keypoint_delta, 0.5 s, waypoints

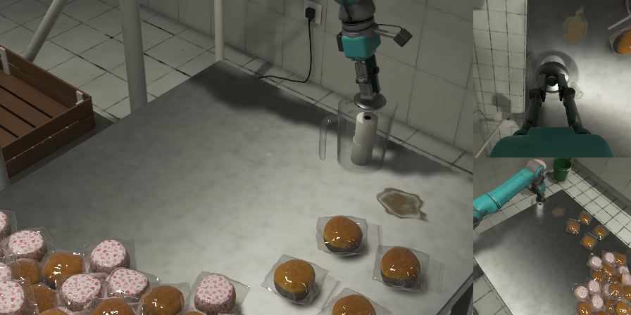R 272 903 1340, 24 96 -15, -53 0 -85, 19. Camera 1093, 0 63 78, 100 0 0

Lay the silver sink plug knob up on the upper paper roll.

R503527499491501493502501511
